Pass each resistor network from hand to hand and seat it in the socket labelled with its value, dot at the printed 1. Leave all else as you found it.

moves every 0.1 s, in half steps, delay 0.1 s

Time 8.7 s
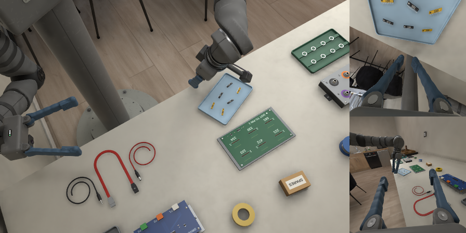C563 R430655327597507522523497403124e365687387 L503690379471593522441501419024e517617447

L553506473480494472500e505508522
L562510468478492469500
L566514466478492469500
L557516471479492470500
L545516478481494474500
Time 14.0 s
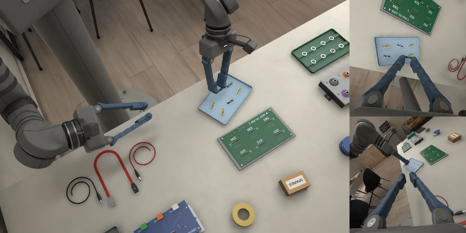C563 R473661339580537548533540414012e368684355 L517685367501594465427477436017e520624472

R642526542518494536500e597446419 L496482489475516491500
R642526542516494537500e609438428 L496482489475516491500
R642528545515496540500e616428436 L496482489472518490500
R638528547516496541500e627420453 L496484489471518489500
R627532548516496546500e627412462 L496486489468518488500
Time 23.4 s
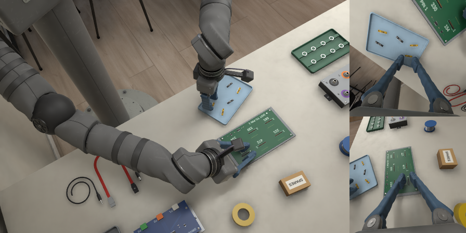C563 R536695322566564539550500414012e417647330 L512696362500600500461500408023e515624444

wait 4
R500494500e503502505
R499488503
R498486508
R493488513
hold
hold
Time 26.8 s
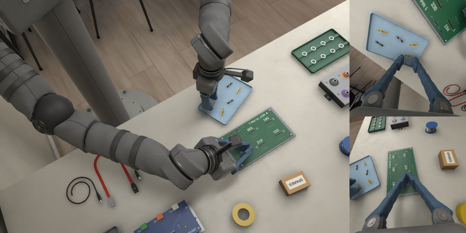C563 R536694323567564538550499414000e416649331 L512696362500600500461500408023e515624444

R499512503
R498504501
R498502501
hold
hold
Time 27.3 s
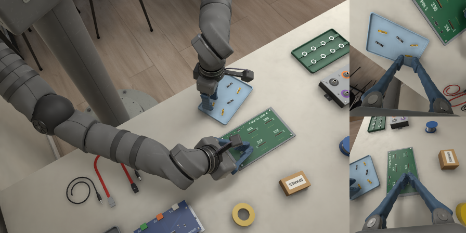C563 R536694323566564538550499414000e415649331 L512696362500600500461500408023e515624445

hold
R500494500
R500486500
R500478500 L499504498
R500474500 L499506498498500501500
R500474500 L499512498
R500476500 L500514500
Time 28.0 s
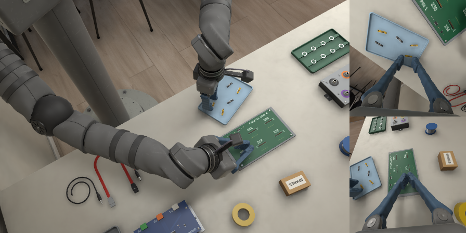C563 R535692323566564538550500414000e415649330 L512696361500600500461500408023e515624444

R500480500 L500514500
R500484500 L500512500
R500488500 L500508500
L500506500
R500496500
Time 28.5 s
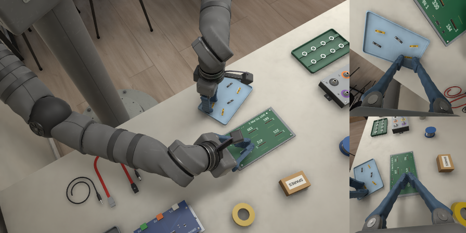C563 R535688323566564538550500414000e415648329 L512698361500600500461500408023e514626445

hold
L500504500500500500489
hold
hold
hold
hold
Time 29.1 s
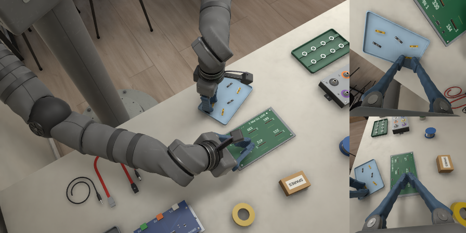C563 R535687323566564538550500414000e415648329 L512699361500600500461500408019e514625445

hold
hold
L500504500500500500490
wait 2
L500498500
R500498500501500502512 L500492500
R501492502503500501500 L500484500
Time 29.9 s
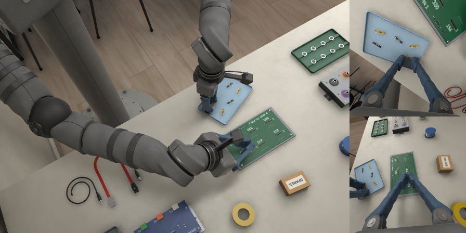C563 R535687323566564538550500414000e415648329 L512698361500600500461500408019e514626445

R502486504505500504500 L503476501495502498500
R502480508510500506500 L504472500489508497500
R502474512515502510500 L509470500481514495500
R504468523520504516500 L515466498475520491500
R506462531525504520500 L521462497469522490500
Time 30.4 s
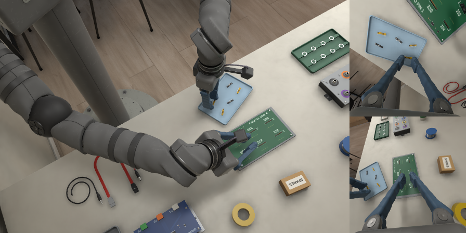C563 R536683325563565542549508413012e417645328 L513693361502600492455493411021e516624450

R509456541529504523500 L528458496465524487500
R509458550530504525500 L532458496464526485500
R510458556528504526500 L537460496465526483500
R509462561528504526500 L539464497464526481500
R508464564526504527500 L542466497466526480500
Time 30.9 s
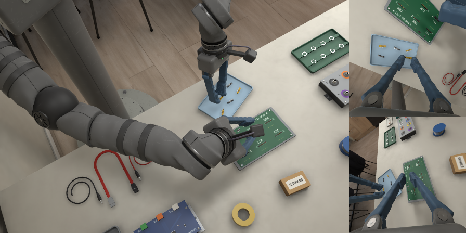C563 R538675335554565553543533416012e424636330 L519685360509594468439480423019e519625464

R506470565527506528500 L542468497465524478500
R505474568525506529500 L540472498465524478500
R503480567525504529500 L539476497464522476500
R499488564525504529500 L535480497466522475500
R494496560523504529500 L530482497468522474500
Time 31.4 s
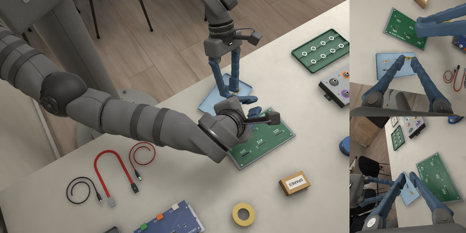C563 R539671346545564562533552422012e430630333 L526680360514584448426474438019e519628476

R491502550520504528500 L524484498470520475500
R489506543517502523500 L518488499474516478500
R489508529514502517500 L512492500480512484500
R489512522509502513500 L504496500484508488500
R492510514
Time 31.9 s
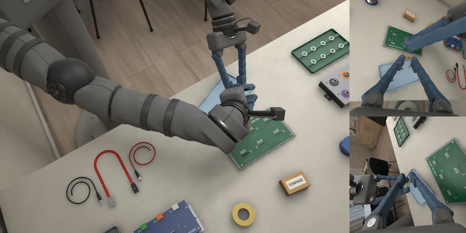C563 R537671355536562569522567429012e435625338 L530678359519571432416476452019e516632487

R494510510503500505500 L502500499
hold
hold
hold
hold
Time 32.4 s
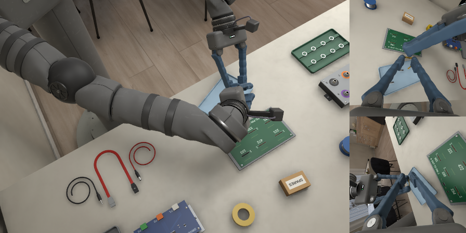C563 R536673357534562570520569430012e435625339 L530678359519568429414477454019e516633489

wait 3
R496504502
R496508505500498500500
R492512507
R491512509
R491510509e490530503
R492510507
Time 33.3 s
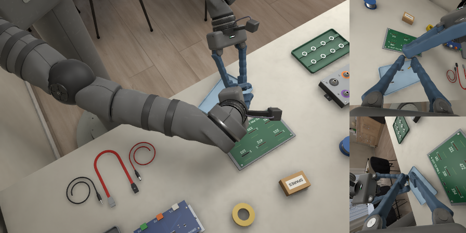C563 R535674358534562571520569430012e434627339 L530678359519568429414476454019e516633489

R494508506
R496506505
hold
hold
hold
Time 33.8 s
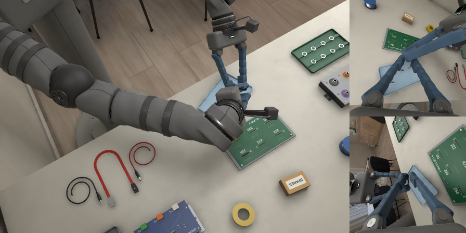C563 R534676359534562571520569430012e433631339 L530678359519568429414476454019e516633489

R500500500500500500488
hold
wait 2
R500500500 L500500500
hold
hold
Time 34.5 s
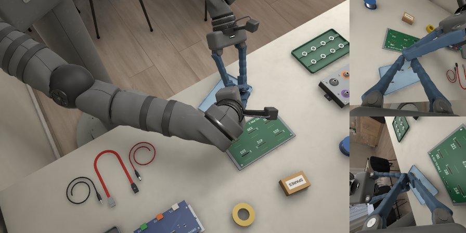C563 R534676359534562571521569430001e433632339 L530678359519568429414477454019e516633489

hold
L500500500500500500511
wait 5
R502498499 L497500504
R504494495 L492500511
R507490492499500498500 L489500517
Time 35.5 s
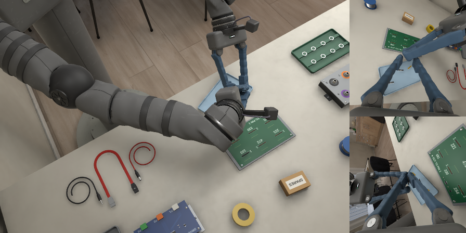C563 R534676359534562571520569430001e433632339 L530677359519568429414477454030e516633489

R510488490498500496500 L488500520
R515490485494498489500 L489500522
R520490482489498483500 L489500522
R527494478482498476500 L488500520
R533498473475498468500 L488500520
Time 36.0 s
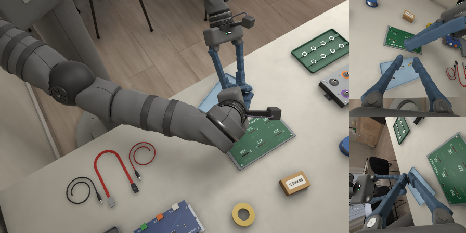C563 R536674357536562570524566429001e434628339 L528678363519568429415477454030e515633493

R541506466471498464500 L490500519
R547512460467496461500 L491500516
R551520460465496462500 L493500513
R555526458464496463500 L496500509
R555530458462498464500 L497500506
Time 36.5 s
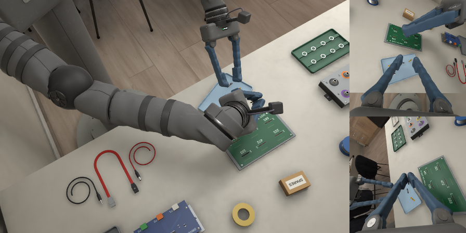C563 R544675350549565558539544419001e433631339 L526677367519568429414477454030e514632496

R554536457461498467500
R552542458461498467500
R549544461459496468500 L501500497
R547548465458496469500
R542550468457498471500 L503500496
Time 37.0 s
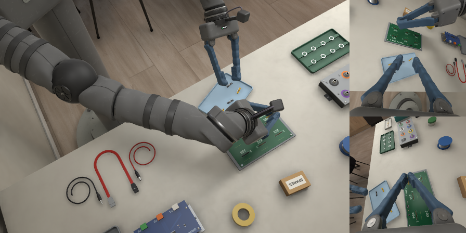C563 R555683342564565542548509413001e436629343 L526677367519568429414477454030e514632497

R536548473458498473500 L503500496
R525544479462498477500
R517536486467498482500
R511528491476500486500
R507520496484500491500
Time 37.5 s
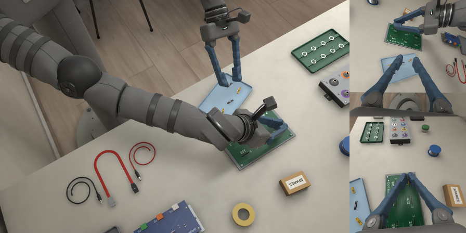C563 R560691337573563527549478416001e435634346 L526677367519568429414476454030e514632496

R504516498
R502512499
hold
R500504500
hold
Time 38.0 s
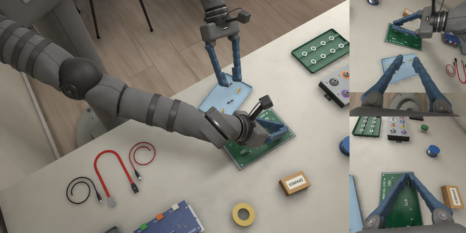C563 R561694337575562523548472417001e435635347 L526677367519568429414477454030e514632496

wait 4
R500502500
R500504500
R500506500
hold
hold
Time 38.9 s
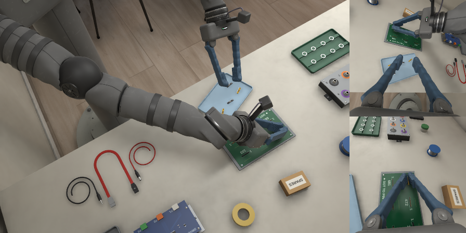C563 R561695337575562523548473417001e435635347 L526677367519568429414477454030e514632496

hold
R502500499
hold
hold
hold
hold
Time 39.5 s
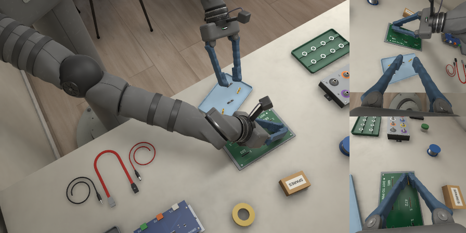C563 R561695337575562523548473417001e436634348 L526677367519568429414477454030e514632496

R500500500498500501510
R500500500498500501506
hold
hold
hold
hold
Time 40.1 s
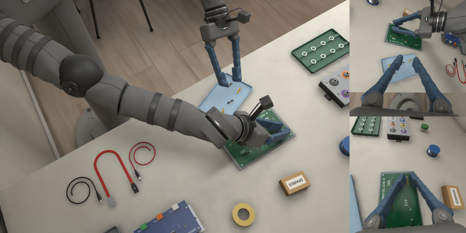C563 R561695337575562523548472417012e436634347 L526677367519568429414477454030e514632496

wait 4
R498502501
R498498501
R496496505
R492496511
R493498513
hold
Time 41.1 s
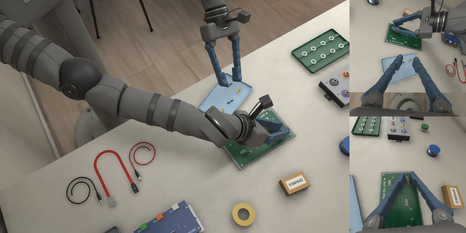C563 R561694337575562523548472417012e434636347 L526677367519568429414476454030e514632496

hold
R498500501502500499488
hold
hold
hold
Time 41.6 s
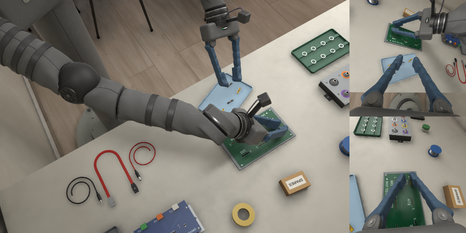C563 R560694338575562523548472417012e432639346 L526677367519568429414477454030e514632496

hold
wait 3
R500502500
R501506502
R501508502
hold
